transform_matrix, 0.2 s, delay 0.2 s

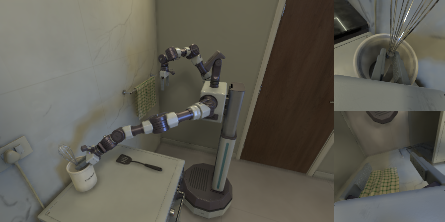R 446 3 1237, 0 0 -100, 0 100 0, 104. L 697 763 1000, 65 57 -50, 66 -75 0, 18. Camera 15 1168 1683, 30 -83 -48, -94 -33 -1
right matrix: -1.000 0.000 -0.001 0.446 0.000 1.000 -0.002 0.003 0.001 -0.002 -1.000 1.237; gripper: 0.104
left matrix: 0.378 0.660 0.650 0.697 0.328 -0.751 0.573 0.763 0.866 -0.003 -0.500 1.000; gripper: 0.018

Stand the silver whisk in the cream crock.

right matrix: -1.000 -0.001 0.000 0.446 -0.001 1.000 -0.001 0.003 0.000 -0.001 -1.000 1.237
left matrix: 0.377 0.660 0.650 0.696 0.327 -0.752 0.573 0.762 0.866 -0.003 -0.499 1.000; gripper: 0.030
